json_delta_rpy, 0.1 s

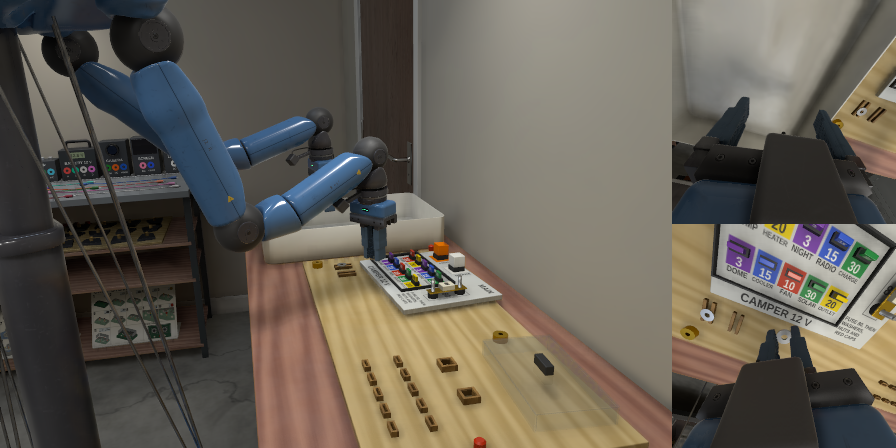R 506 -293 90, 3 0 -100, 13 -99 0, 20. L 616 20 133, 0 0 -100, -34 -94 0, 94. Base. Camera -293 -1116 497, 62 74 -28, 76 -65 -4

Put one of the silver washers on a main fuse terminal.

{"right": {"position": {"x": 1.8, "y": -23.4, "z": 0.3}, "rotation": {"roll": -0.2, "pitch": 0.2, "yaw": -4.2}, "grip": 0.00}}
